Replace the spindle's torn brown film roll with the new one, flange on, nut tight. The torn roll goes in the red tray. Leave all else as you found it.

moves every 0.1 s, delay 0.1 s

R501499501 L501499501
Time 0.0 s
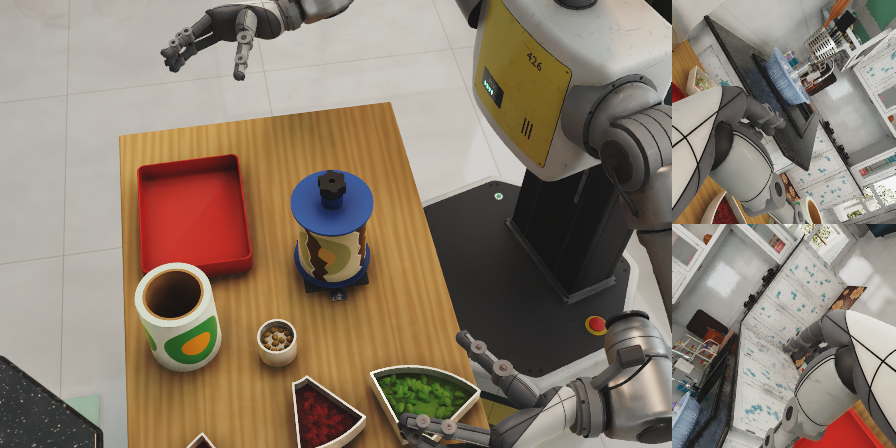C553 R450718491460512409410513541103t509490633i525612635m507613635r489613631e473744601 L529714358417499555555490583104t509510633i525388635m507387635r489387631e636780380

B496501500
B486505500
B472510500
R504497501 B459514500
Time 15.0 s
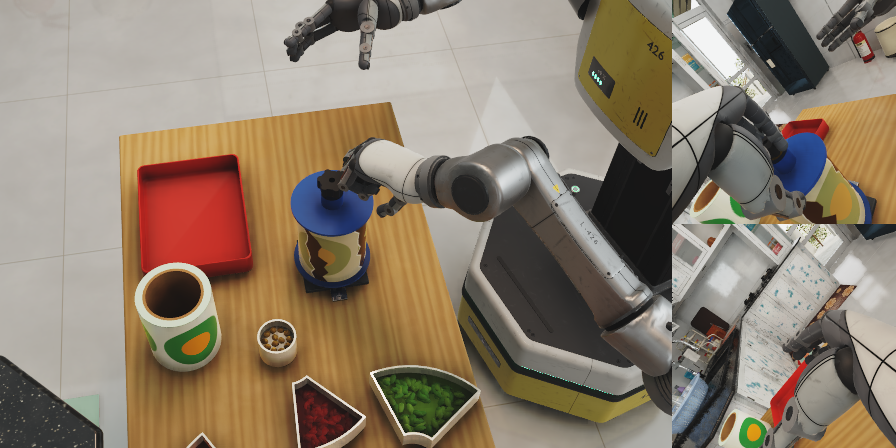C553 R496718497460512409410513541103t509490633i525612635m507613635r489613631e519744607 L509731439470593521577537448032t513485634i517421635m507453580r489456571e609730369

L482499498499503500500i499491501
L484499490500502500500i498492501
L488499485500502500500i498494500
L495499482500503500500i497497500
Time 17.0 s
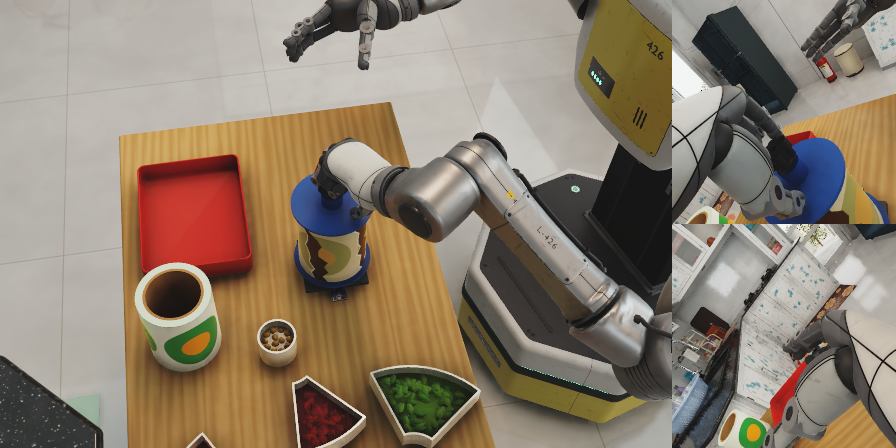C553 R496718497460512409410513542103t509490633i525612635m507613635r489613631e519744607 L501731438476593527563536431037t513485634i517411636m507453580r489456571e600728374

L500498482500503500500i498501499e503497498
L507499483500502501500i498504499
L513499486499502500500i499505500
L517499492499503500500i500507500
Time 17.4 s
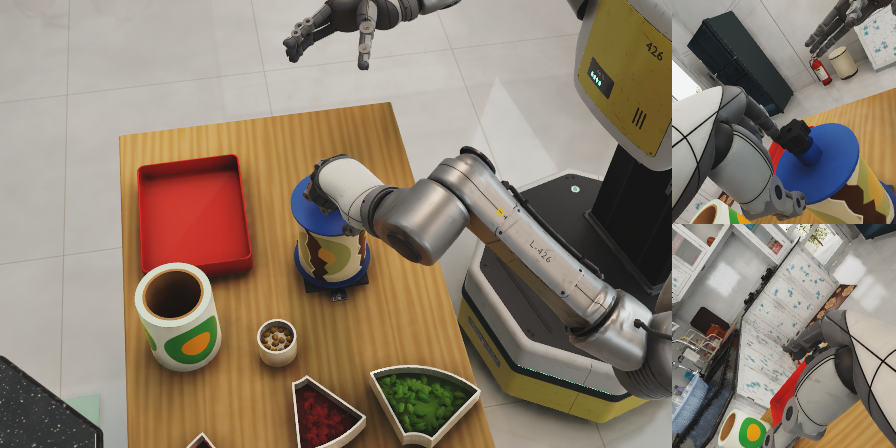C553 R496718497460512409410513541103t509490633i525612635m507613635r489613631e519744607 L500730431477593528560537429039t513485634i515407635m507453580r489456571e601727373

L519498500500504500500i502508501
L520498510500505500500i503510501
L516499516500505500500i503505501
L507500519500504500500
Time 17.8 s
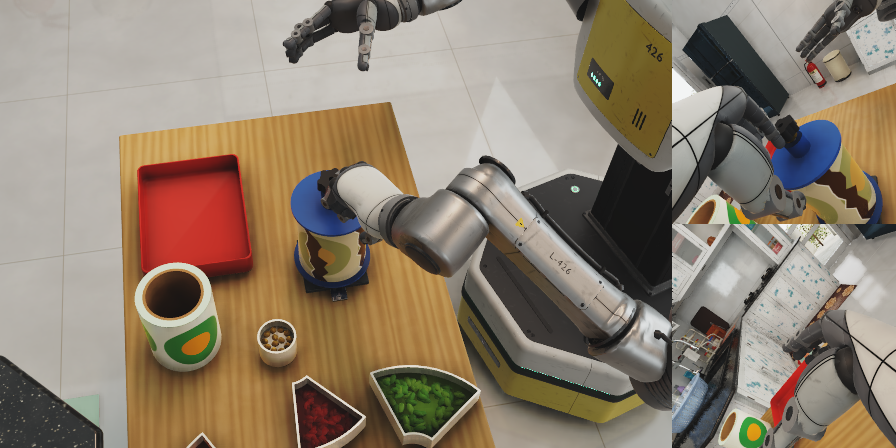C553 R496718497460512409410513541103t509490633i525612635m507613635r489613631e519744607 L507730429478593528557536426034t513485634i515416635m507453580r489456571e606728370

L499500518500504500500i502498500
L493499516500504500500i501495500
L488499513500503500500i500492500
L483499508500503500500i498490500
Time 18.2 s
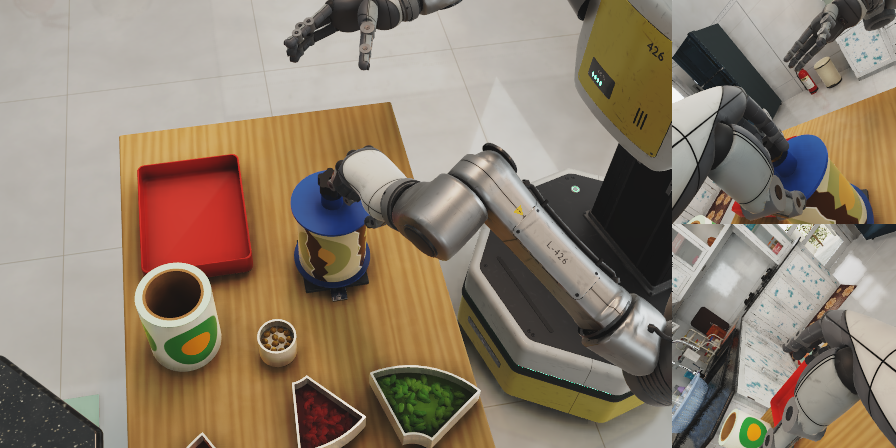C553 R496718497460512409410513541103t509490633i525612635m507613635r489613631e519744607 L507730436479593530553536423032t513485634i518422635m507453580r489456571e603729372

L480499500499503500500i498489500
L482498492498502499500i498493500
L487497487496502497500i497496500
L493495485491502495500i497499500
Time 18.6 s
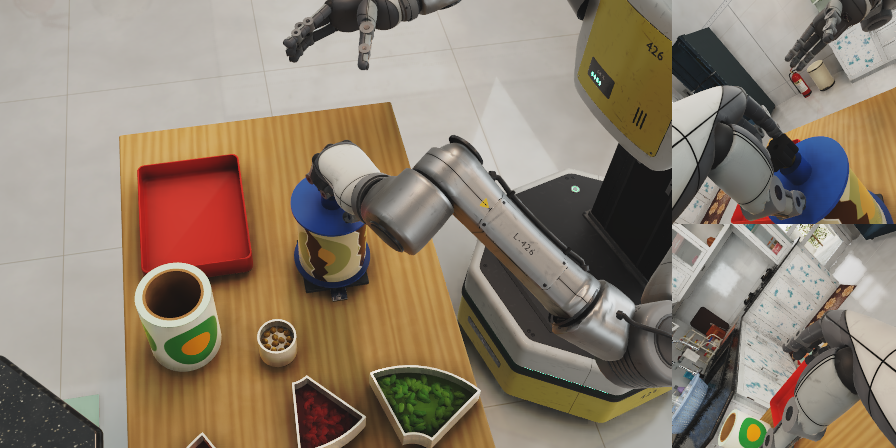C553 R496718497460512409410513542103t509490633i525612635m507613635r489613631e519744607 L500730437482594530549535420037t513485634i518410635m507453580r489456571e595727377

L495494489488503494500i499502500
L490493504487503493500i501504500
L489494519487503493500i501504500
L501494526487503493500
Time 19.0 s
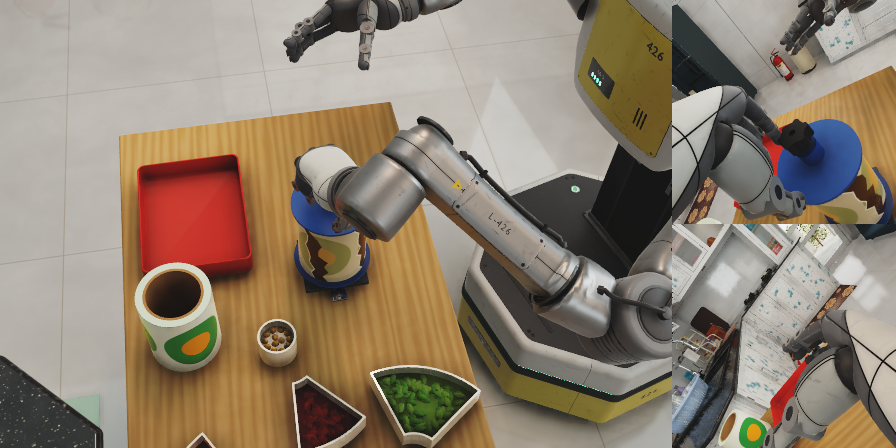C553 R496718497460512409410513542103t509490633i525612635m507613635r489613631e519744607 L496728433491598516548518414037t513485634i516411635m507453580r489456571e587718383

L512494522488502494500
L511496511493501497500e498489504
Le500496501
hold
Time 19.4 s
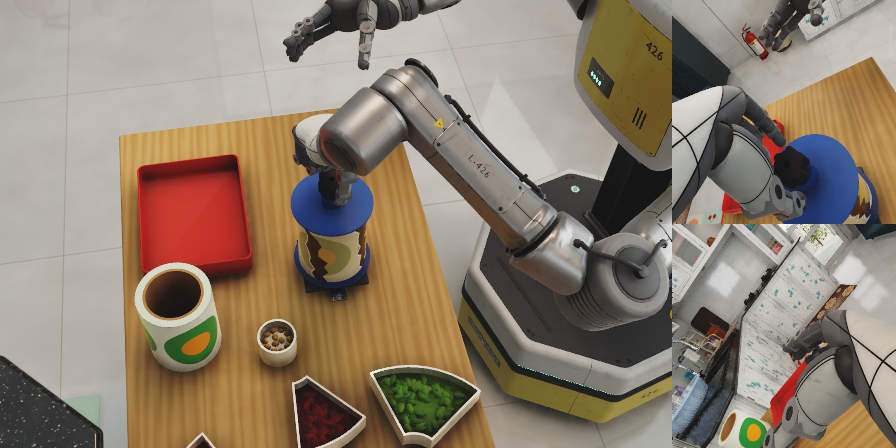C553 R496718497460512409410513541103t509490633i525612635m507613635r489613631e519744607 L498727441500600500546500411036t513485634i516413635m507453580r489456571e582710388

hold
Lt500501500i500503500
Lt500497500i500506500
Lt501494500i500509500
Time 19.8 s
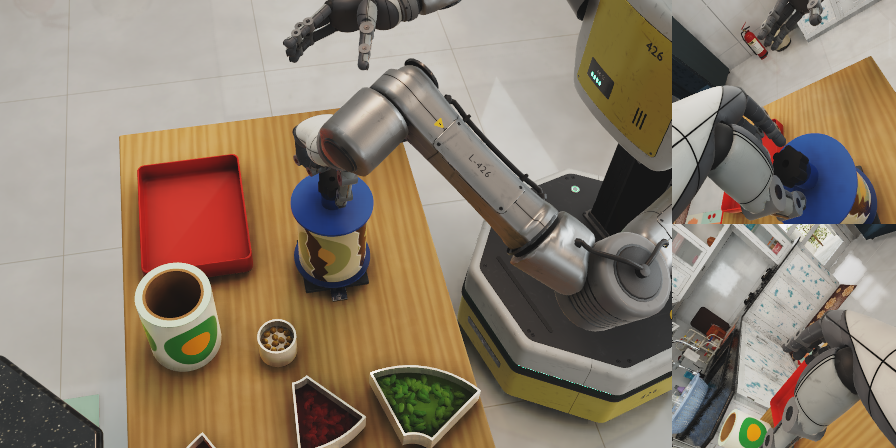C553 R496718497460512409410513541103t509490633i525612635m507613635r489613631e519744607 L498727441500600500546500411036t513485634i516413635m507453580r489456571e582709388

Lt501491500i500510500
Lt501491500i500511500
Lt501491500i500512500
Lt501491500i500505500
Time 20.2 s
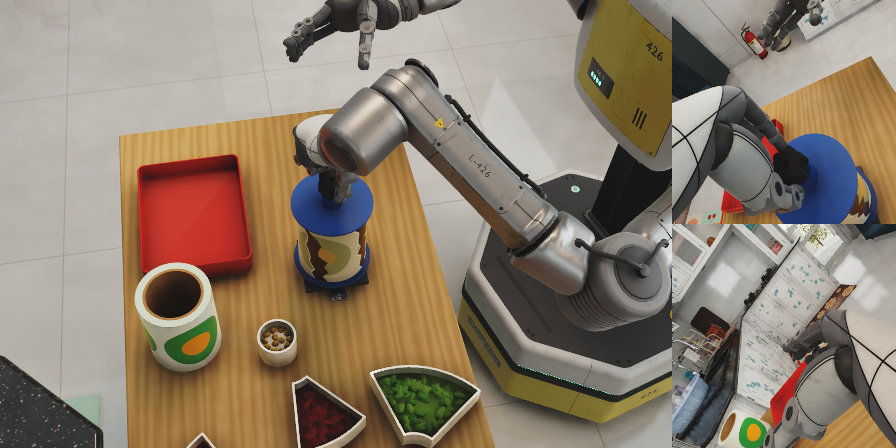C553 R496718497460512409410513541103t509490633i525612635m507613635r489613631e519744607 L498727441500600500546500411023t514477634i516424635m507453580r489456571e582710388

Lt501494500i500500499
Lt500492498i502512497m500500499r500500499
Lt501479493i504527491m500500497r500500497
Lt503466486i507538483
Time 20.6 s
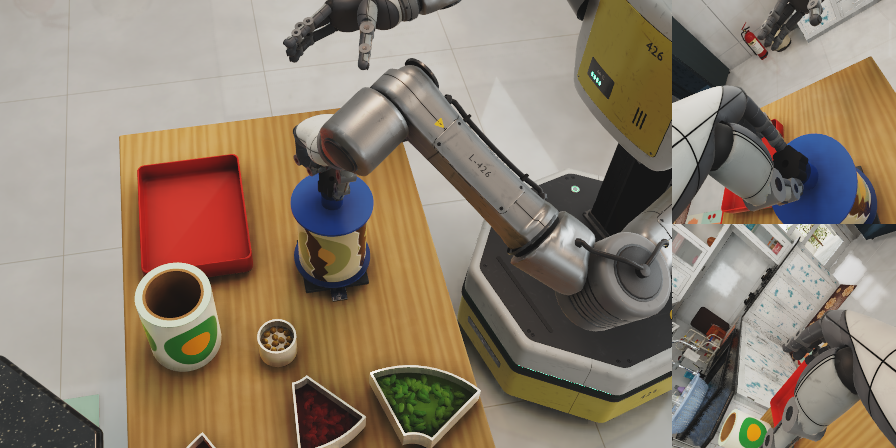C553 R496718497460512409410513541103t509490633i525612635m507613635r489613631e519744607 L498727441500600500546500411016t515472634i516427635m507453580r489456571e582710388

Lt504465486i507537483m500500496r500500497
L502499500500493500500t503464486i507537483m500500497r500500497
L502499500500473500500t502472491i505530488m500500497r500500497
L502498500500461500500t501480494i504522492m500500497r500500497
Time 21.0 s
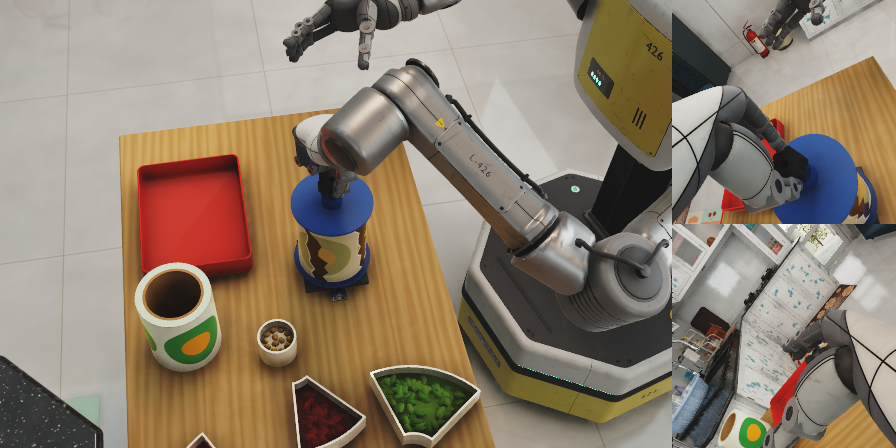C553 R496718497460512409410513541103t509490633i525612635m507613635r489613631e519744607 L498727441500600500549500413014t515472634i516431635m507453576r489456567e582710387

L502497500500469501500t501479494i502523492m500500497r500499497
L503496501500480501500t502475492i500527489m500500497r500499497
L502495500500485500500t503471490i503531487m500500497r500499497
L502495500500489500500t504467488i505534485m500500497
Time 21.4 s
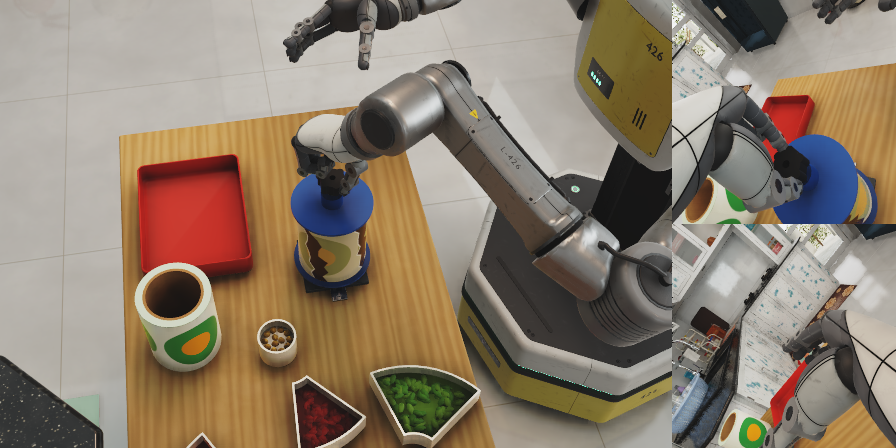C553 R496718497460512409410513541103t509490633i525612635m507613635r489613631e519744607 L498726441500600500582500443014t515472634i518430635m507453572r489456563e588708383

L502497500500494500500t504464486i504538482m500499497r500499498
Lt504463485
Lt504467487i507534484m500499498r500499499
Lt504466487i506535484m500499499r500499499
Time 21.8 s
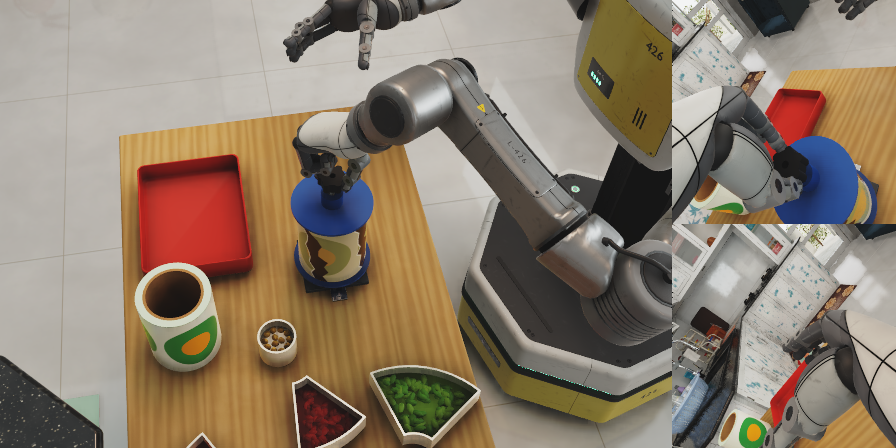C553 R496718497460512409410513541103t509490633i525612635m507613635r489613631e519744607 L498725441500600500588500453014t515472634i517431635m507452568r489455561e588707382

Lt503474491i505528489m500499499
Lt502482495i503520493m500499499r499499499
Ri499500500m500497500 Lt502485496i500519494
Ri497500500m499479497r499486501 Lt502485496
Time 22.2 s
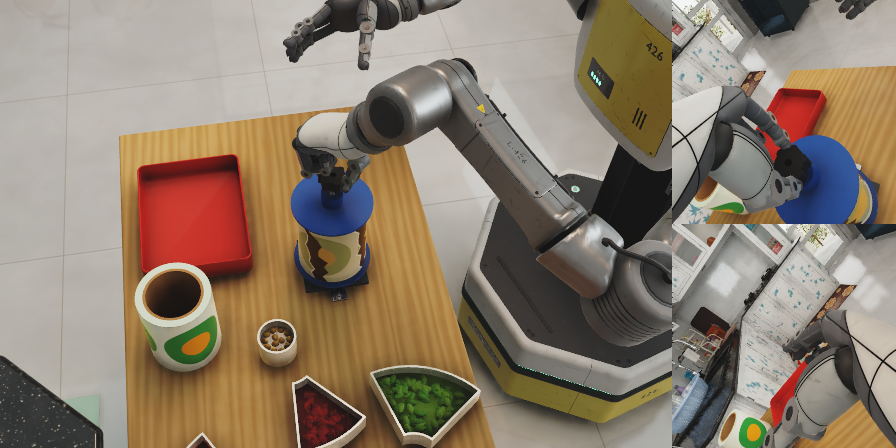C553 R496718497460512409410513541103t509490633i525612635m507613635r489613631e519744607 L498725441500600500588500452014t515471634i523430636m507451567r489453560e588707382

Ri494500500m499449481r499458493 Li501519494m500501501
Ri493500499m500441454r500435464
Rm501458451r501448445
Rm501484465r502473453
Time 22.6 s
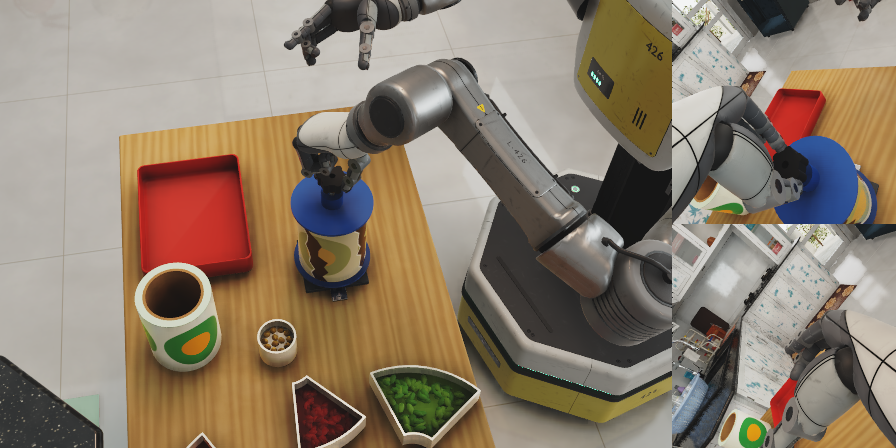C553 R496718497460512409410513541081t509490633i519612635m505563616r487569623e519744607 L498725441500600500588500452015t515472634i516430635m507451567r488453559e588707382

hold
Rm500500496r501499493
Rr500500494
Rm500500499
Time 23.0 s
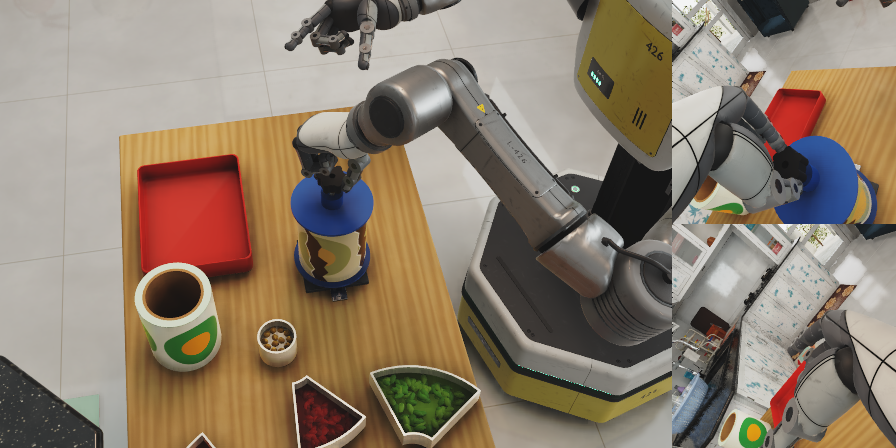C553 R496718497460512409410513541073t509490633i517612634m506547581r489543576e519744607 L498725441500600500588500452015t515472634i516430635m507452567r488453559e588707382

hold
hold
hold
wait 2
R502499489504498500500t500504501i499493502 L502489499500496500500
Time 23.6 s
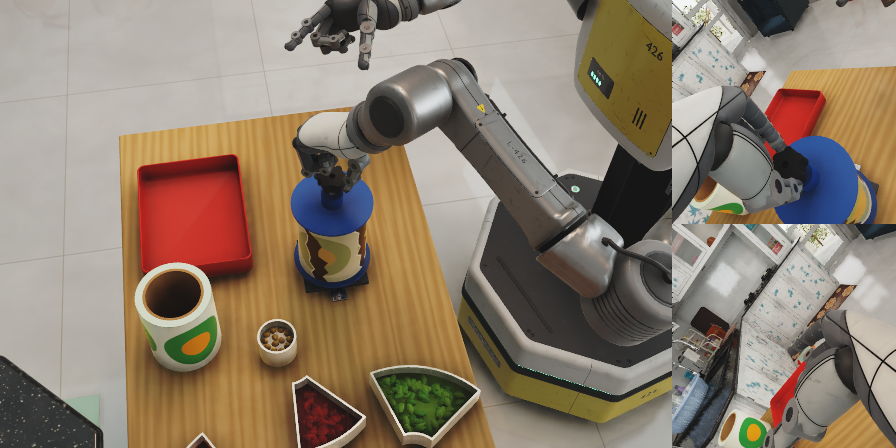C553 R496718497460512409410513541073t509490633i517612634m506547580r489543571e519744607 L498725441500600500588500452015t515472634i516430635m507452567r488453559e588707382

R502499478508495500500t501507501i499489502 L504480497500492500500
R503499470512493500500t502510500i500487501 L512480488500488501500t502483496r501500501
R504500465514491499500t502510500i500488500 L520486478500485500500t502483496
R504500462515490499500t502510500i500490500 L527493469500484500500t502481495i503521493e529493480
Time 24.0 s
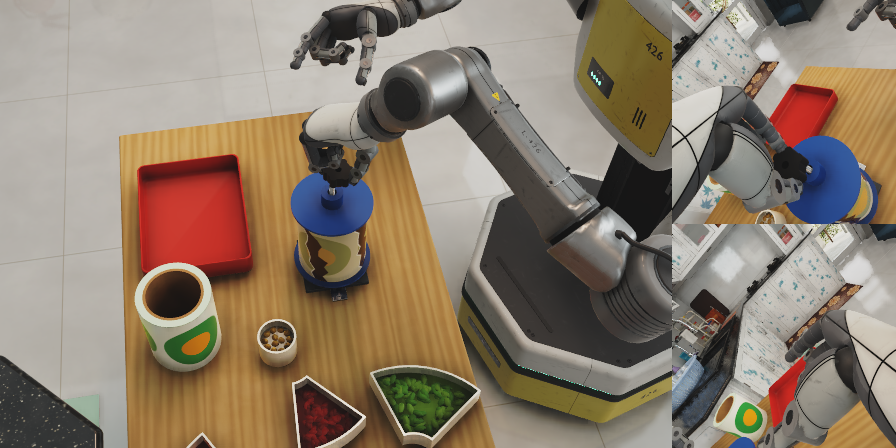C553 R497719487467524409407508536058t510499634i516600636m506547580r489543571e515741600 L501719438500600500594500465016t515473634i516430635m507452567r489453560e590703381

R503500461515490499500t502510500i500490500 L531501465500483500500t503476493i504524491
R503499461515491500500t502510500i500490500 L531508466500483500500t503472491i505527489
R503500462515491500500t502511500i500496500 L527514470500483499500t504469489i506531487
R502500463515491499500t501504500i500496500 L522523475500482499500t504465487i506534485
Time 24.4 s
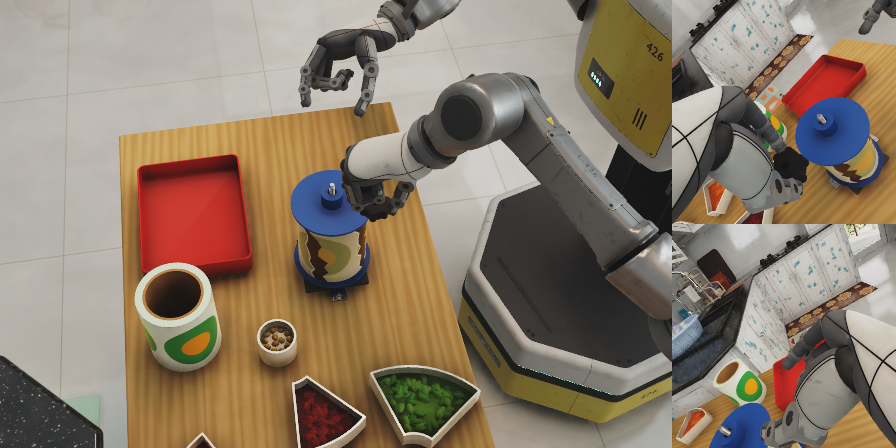C553 R498720470480545413403502523040t512511634i516587636m506547580r489543571e508733584 L513721423499600500599501490015t515473634i517431635m507452567r489453560e604702372

R502500464514491499500t501503500 L517531481500482499500t505462485i507537482
R502500468512492500500t500502500 L512538487500483500500t505462485
R502500475509494500500 L508544492499483500500t505462485
R502499487505497500500t500499500i500498500 L507548494499483499500t504465487i506534485
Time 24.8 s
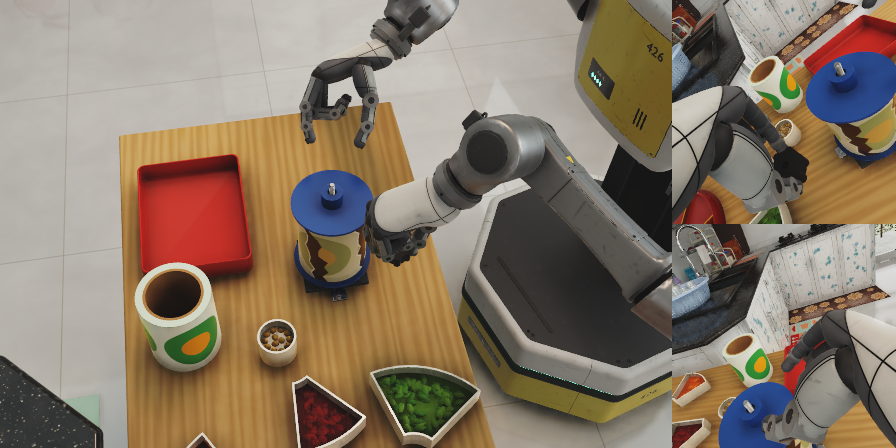C553 R499722456491562422401500511034t513516634i516585636m506547580r489543571e504726569 L520736415499600501599500517015t515472634i517431635m507452567r489453560e613708367

Rt500503500i500494499m500500499r500501499 L506549495500483499500t504465487i506534484
R501499501500500500500t500499500i500500499m501500500r500501500 L506548496500483500500t504467488i506533486
Rt500501500i500502500 L505547496500484500500t503475492i504525490m500499499r499500499e499527501
Rm500500501r500500501 L505542496499488500500t502483495i502518494e497523503
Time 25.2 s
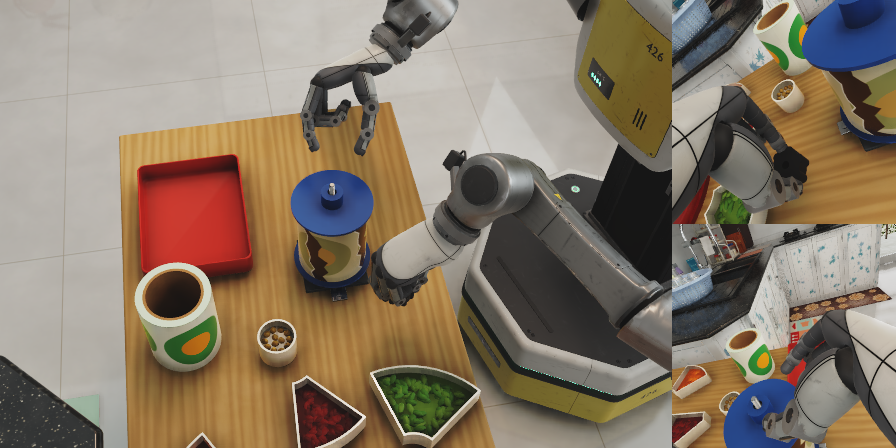C553 R499722453492564424400500510032t513517634i516582635m507547580r489544571e504724565 L522757413500600501591500542015t515472634i517431635m507452567r489453560e614720366

L503535498499492500500t502484496i503516495e499520502
L502526500t502484496e500518502
Re500505499 L501520500500499500500t502483496i503517495m500500501e500514502
L501510500t502482495
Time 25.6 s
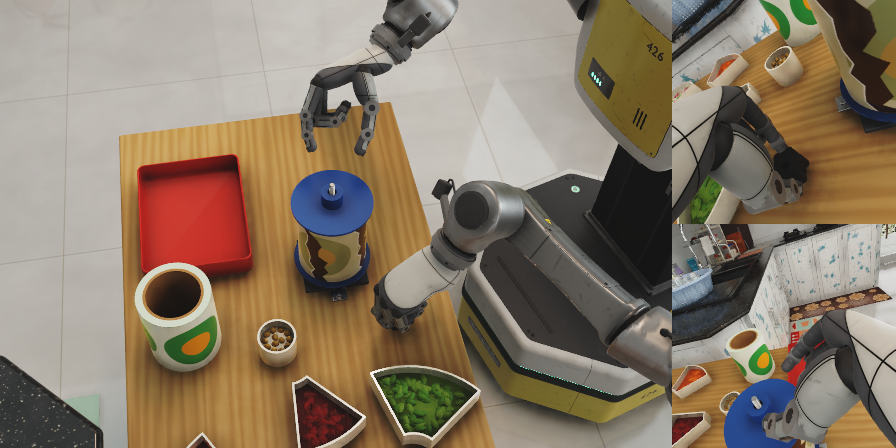C553 R499722453492564424400500510033t513517634i516585635m507547581r489544571e504724565 L523771412500600500586500551016t515473634i517431635m507451567r488453559e614729367

hold
Lt503480495i503519494r501500501
Lt502482496i502518494
Lt502482496
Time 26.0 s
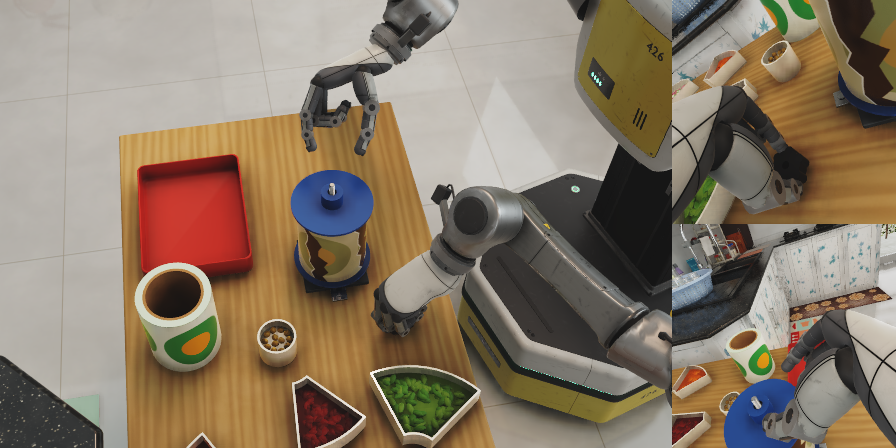C553 R499722453492564424400500510033t513517634i516585635m507547581r489544571e504724564 L523773411500600500586500551016t515473634i518431636m507451567r489453560e614730367

L500500501t503482496
R501499501
R501498502
Lt503478494i504521493
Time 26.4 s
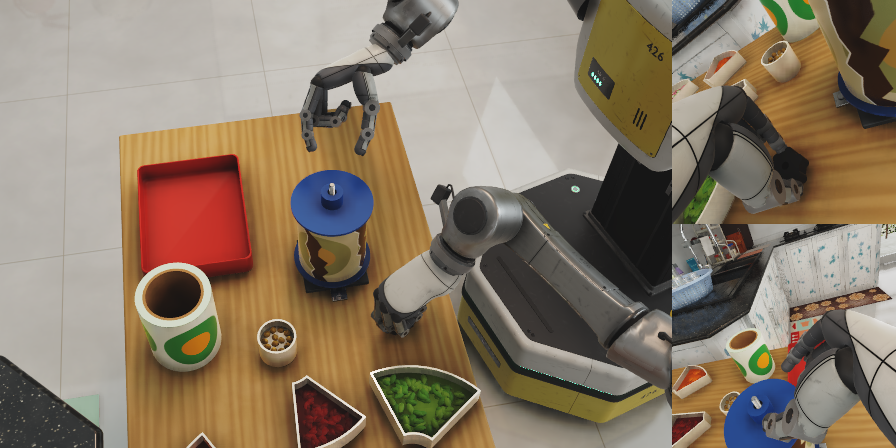C553 R499722453492564424400500510033t513517634i516585635m507547581r489544571e504724564 L523773412500600500586500551016t515473634i516431635m507451567r489453560e614730367

Lt503474492i504525491
Lt504470490i505528488
Lt505466488i506531486
Rt501503500i500497500 Lt502483496i503517495
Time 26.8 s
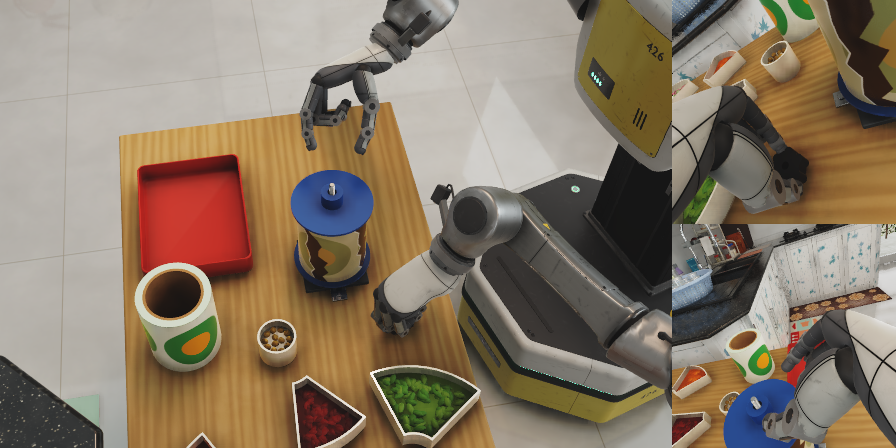C553 R499722454492564424400500510033t513517634i516585635m507547581r489544571e504724565 L523773412500600500586500551016t515473634i516432635m507451567r489453560e614730367

Rt500508499i500493499m500500499r500500499 Lt500501500i501500500
Rt500501500i500499500r500499500 Li500499500
Rt500503500i500496500r500499500 Lt500501500i500499500
Rt500498501i500501501 Li500499500
Rm500500501 Lt500501500i500499500
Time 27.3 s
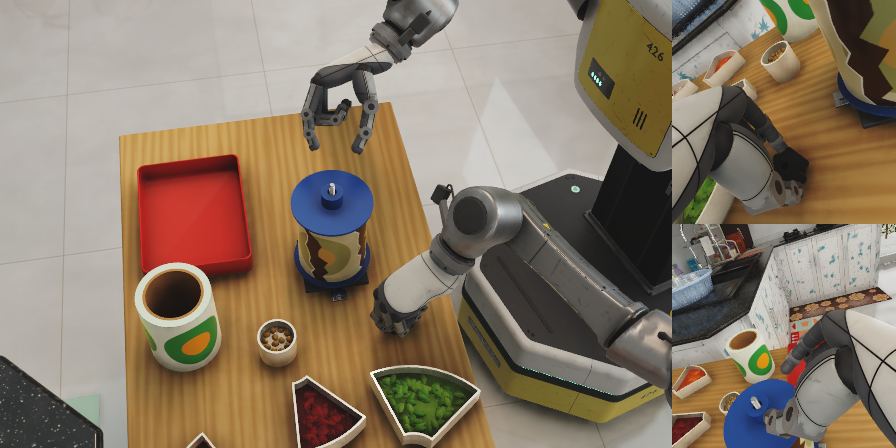C553 R499722454492564424400500510027t514520634i516581635m507547580r489543571e504724565 L523773412500600500586500551019t514475634i517429636m507451567r489453560e614730367

Rt500499500r500501500 Lt499504500i500495500
Lt499507500i500490500m500501505r500502505
Lt499505500i500492500m500502508
Lt500501500m500501507r500501506
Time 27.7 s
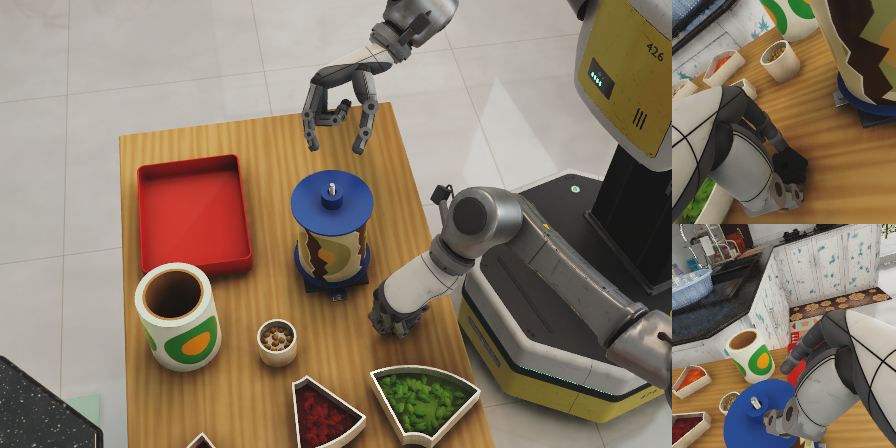C553 R499722454492564424400500510028t514520634i516581636m507547580r489544571e504724565 L523773412500600500586500551027t514480634i517422636m507452570r489454563e614730367

Lt500498500m500500506r500501506
Lm500500505r500501505
R500503497 L501492501t500498500r500502504
R500510490 L501481501m500501503r500501502
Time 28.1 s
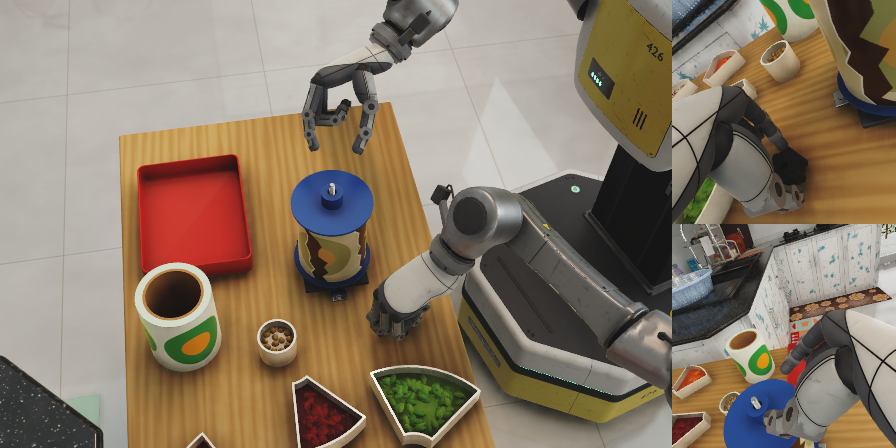C553 R499722454492564424400500510028t514520634i516581636m507547580r489544571e504724565 L523773412500600501586500551027t514479634i517420636m507452578r489456570e614730367

R500517484 L501469500502498502500
R499521481 L501461499505496505500i500501500
R499521481 L502460498508495508500
R499518483 L503465499511494510500
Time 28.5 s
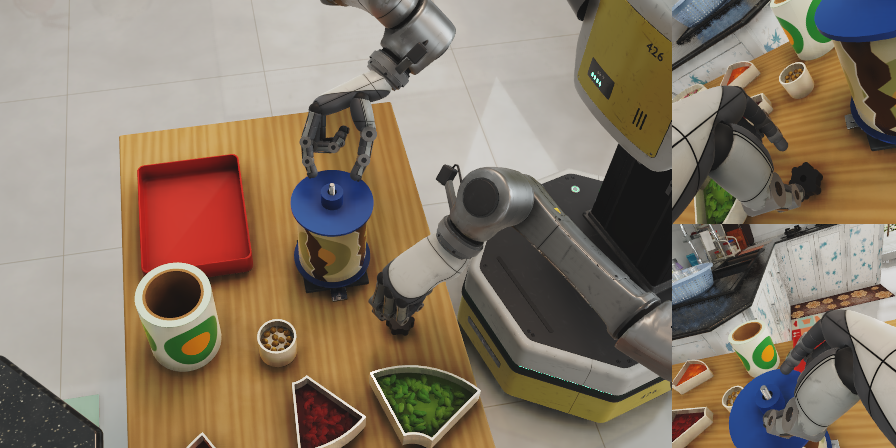C553 R499730446493564424400500510028t514520634i516581636m507547580r489544571e504728560 L523759411494600505584502554026t514478634i517420636m507453580r489457571e615725366

R500513489 L503469499512493511500
L503471498512493511500e518497494
R500500500 L503473499511494510500e516497495
L502476500509495509500e513498496
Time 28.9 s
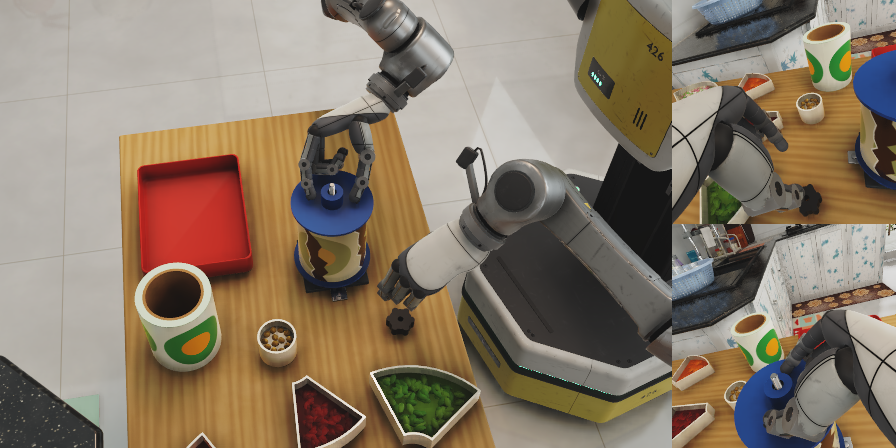C553 R498734442492564424400500510028t514520634i516581636m507547581r489544571e505731556 L524746411477595521578504563025t514478634i517421636m507453580r489457571e623723363

L501484500507496507500
L501493500
R501499501 L501498501
hold
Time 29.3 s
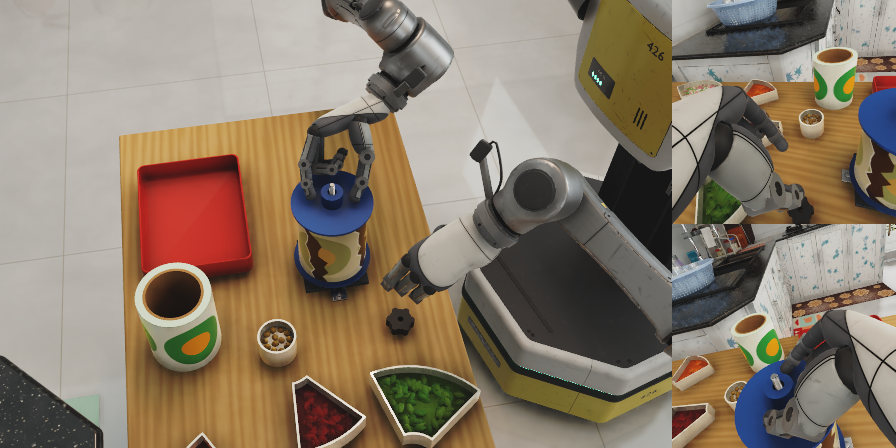C553 R498734442492564424400500510028t514520634i516581636m507547581r489544571e505731556 L524740411469591528574505567025t514478634i517421636m507453580r489457571e627722362

hold
hold
hold
L500499502
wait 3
Lt500502501i500496500m500499501
Lt497516502i500479498m499497511r500500506
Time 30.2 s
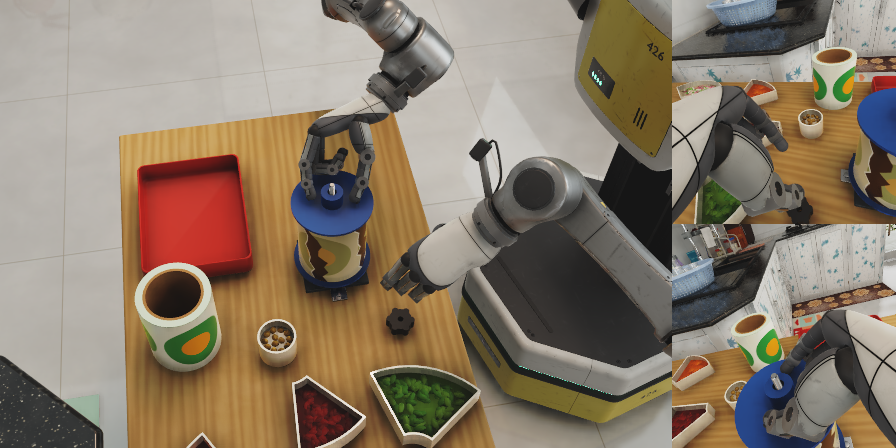C553 R498734442492564424400500510028t514520634i516581636m507547581r489544571e505731556 L523740411469591528574505567025t514478634i517421636m507453580r489457571e627722362

Lt494538496i503458490m498472534r498488531
Lt493551485i507452483m498430538r496448549
Lt495544480i508461481m500417522r497414536
Lt497527483m502435500r500418509
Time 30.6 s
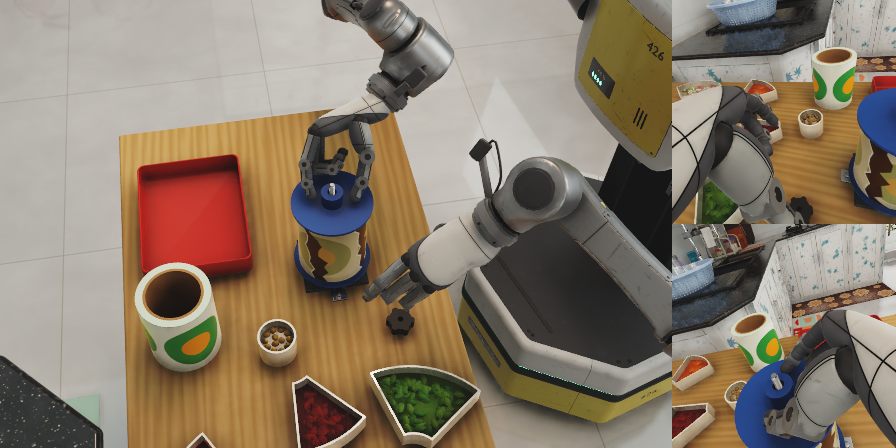C553 R498734442492564424400500510028t514520634i516581636m507547581r489544571e505731556 L523740411469591528574505567104t508520628i521375624m505410621r487431615e627722362

Li502488491m502469492r503451491
Lm501486493r503482492
Lm500493496r501490494
Lr500493495
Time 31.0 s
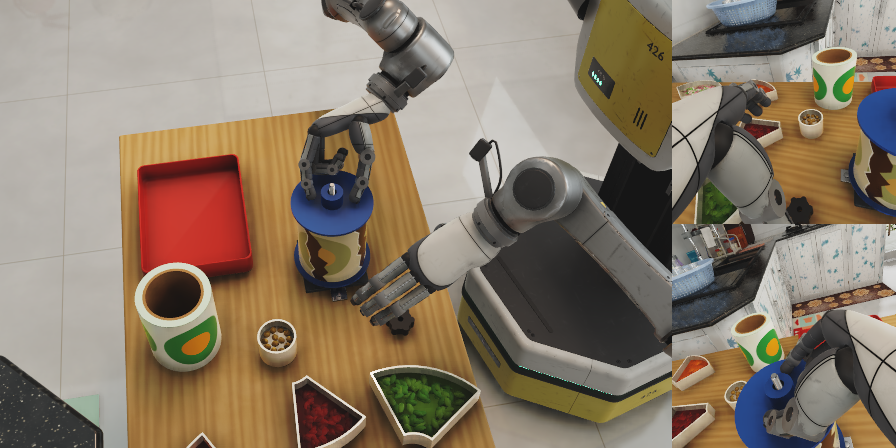C553 R498734442492564424400500510028t514520634i516581636m507547581r489544571e505731556 L523740411469591528574505567104t506539615i525358612m507360614r489363613e627722362

Rt501504500i500495499 Lt500499500i500503503m500503504r500502503
Rt501507500i500491499 Lt501495503i500507507m500508508r500509508
Rt502510500i500489499 Lt501492507i500510510m500511511r500512511
Rt502511500i500489500 Lt501489510i500511510m500512510r500511510
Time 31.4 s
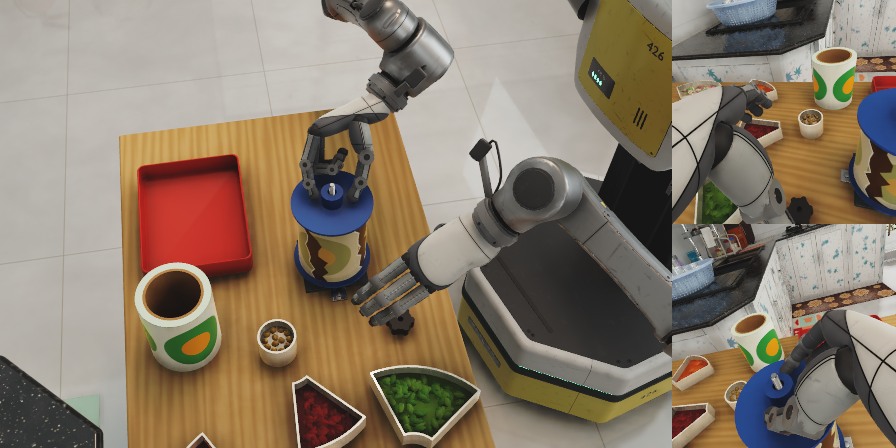C553 R498734442492564424400500510020t514524634i517575635m507547580r489544571e505731556 L523740411469591528574505567104t506536617i525362617m507363618r489364615e627722362

Rt500501500i500499500 Lt501488508i500511509m500511509r500511509
Rt500507498i501492498m500500498r500500499 Lt501489505i500511508m500511507r500505504
Rt502522492i504478491m500500496r500500497 Lt501491504i500506504m500505504r500506503
Rt504535485i506466484 Li500505504m500504503r500503502
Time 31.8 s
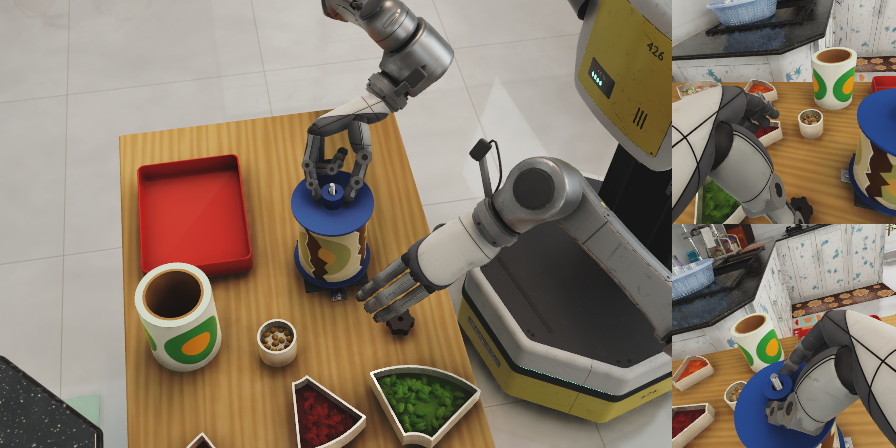C553 R498734442492564424400500510014t515529634i517572635m507547580r489544571e505731556 L523740411469591528574505567104t507523626i524376628m506377629r489375625e627722362

Rt503533486m500500497r500500497 Li500501501m500499500r500503502
Rt504535485i506465484m500500497r500500497 Lt498502499i500507503m500504501
Rt503534486m500500497r500500497 Lt499505497i500502500m500501500
Rt504534486m500500497r500500497 Lt500501499
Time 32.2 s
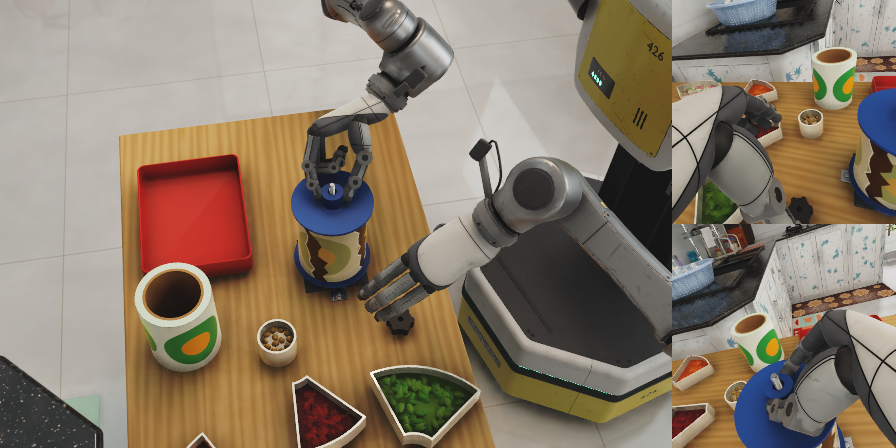C553 R498735442492564424400500510011t515531633i516570634m507547575r489544567e505731556 L523740411469591528574505567104t508520629i524381631m506379630r489378627e627722362

Rt504535485m500500497r500501497 Lt500500499
Rt504535485m500500497r500501497 Lt500497501
Rt503535485m500500497r500501497 Lt499494502i500503501m500502500
Rt503535485m500500497r500501497 Lt500498501i500499500m500499500
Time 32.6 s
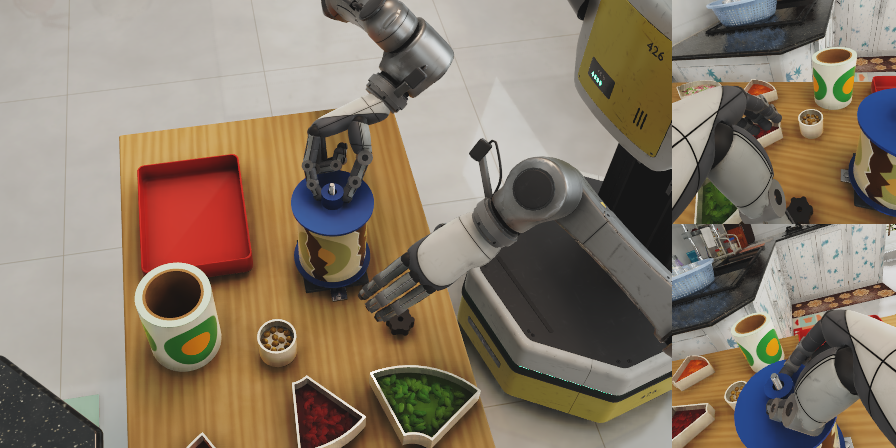C553 R498735442492564424400500510011t515531633i516570634m507547571r489545563e505731556 L523740411469591528574505567104t508519628i525380630m506380631r489378627e627722362

R501492501t503534485m500501497 L498498504502499502500i500499500m500499500
R501480501500502500500t503534485r500501499e499492493 L495496511505497505500
R501467502500504500500t503534486r500501499e499483487 L492494517508495507500
R501458501500506500500t503534486m500501499 L489493521510494509500
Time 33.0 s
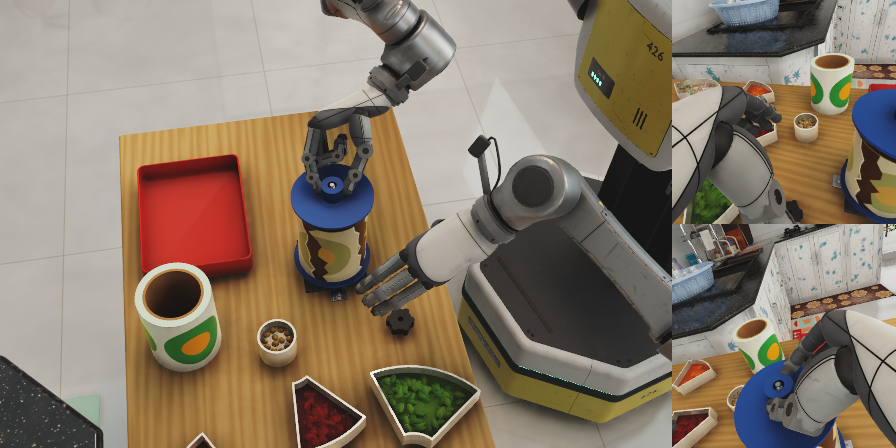C553 R498729442491564424401500512011t515531633i516570634m507548568r489546561e505729555 L522739414464588531572505569104t508518629i525380630m506379631r489378627e625724362

R500455506500507500500t503534486 L487493523511494511500
R498458516500508500500t503534486 L486494524511494511500
R493469529500508500500t503534486e499468517 L486494525512493511500
R488485541500508500500t503534486e499479535 L485494526512493511500e478526514
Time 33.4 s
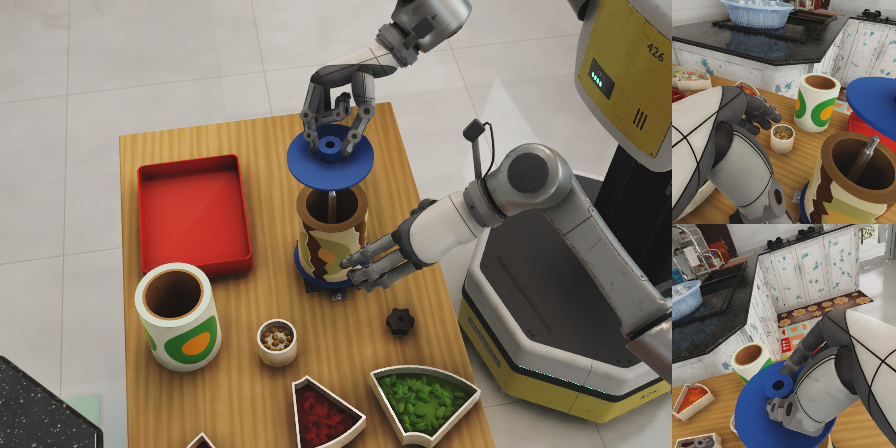C553 R497711446483564425403500522012t515531633i516570634m507549567r489546560e504717551 L515736424448575541564503576104t508518629i525380630m506379631r489379627e618732366

R486495549500507500500t503534486e500494541 L483498526510494510500e478525516
R486498551500507500500t503534486 L481504525508495509500e477525519
R486501550500507500500t503534486 L481512522506497506500
R486500548500507500500t503534486 L482515516503498503500
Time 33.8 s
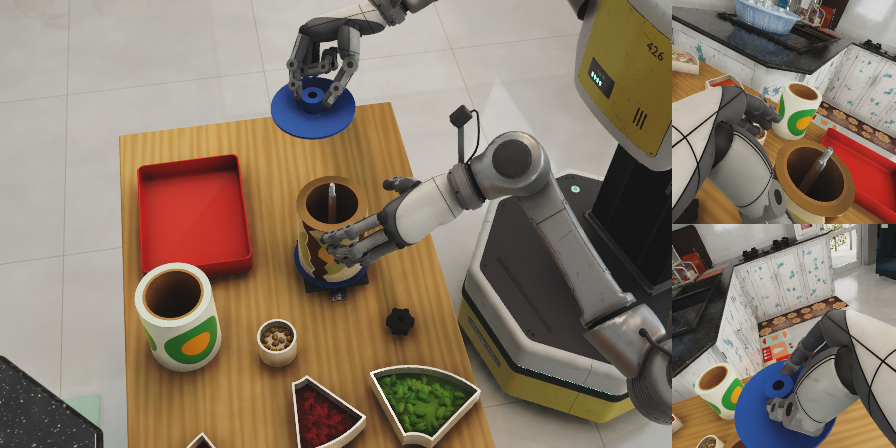C553 R491709467475564427406500533012t515531633i516570634m507549567r489546560e504711568 L506736435435561545557500582104t508518629i525380630m506379631r489379627e608743372

R486499549501507500500t503534486 L484516513
R486499549501507500500t503534486 L486516511
R486500548500507500500t503534486 L490511508
R487499547500507500500t503534486e514503540 L496505504
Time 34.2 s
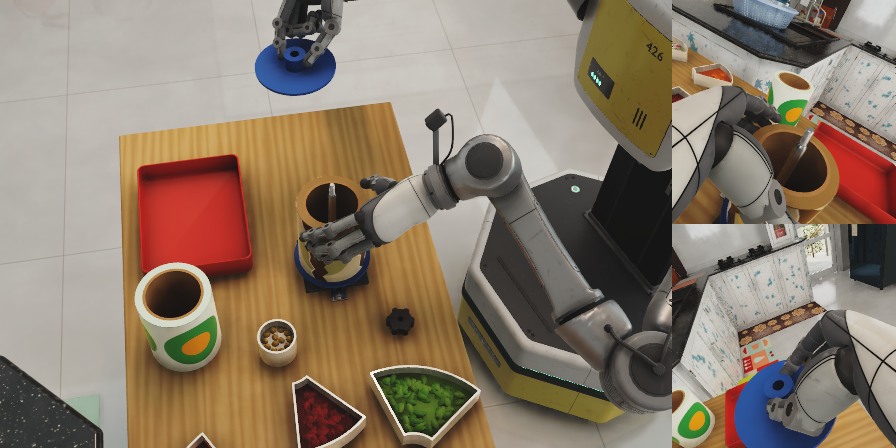C553 R484709488467564430410500543012t515531633i516570634m507549567r489546560e508711587 L499743440433559546556500583104t508518629i525380630m506379631r489379627e602750379

R489498543501506500500t503534486
R491499535501505500500t502534486
R494499523500504500500t502534486
R497499510t502534486
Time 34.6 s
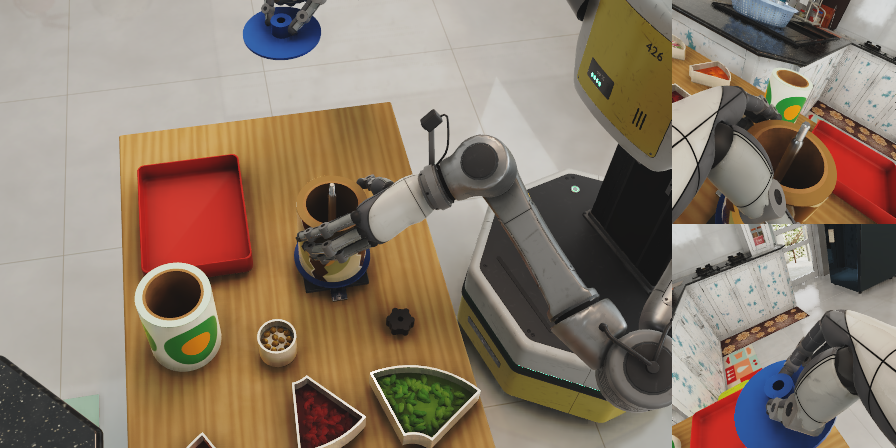C553 R479710506462564434413500550012t515531633i516570634m507549567r489546560e514711604 L499744441433559546556500583104t508518629i525380630m506379631r489379627e601751380

Rt502534486
Rt502534486
Rt502534486
Rt502534486 L501499500
Rt502534486
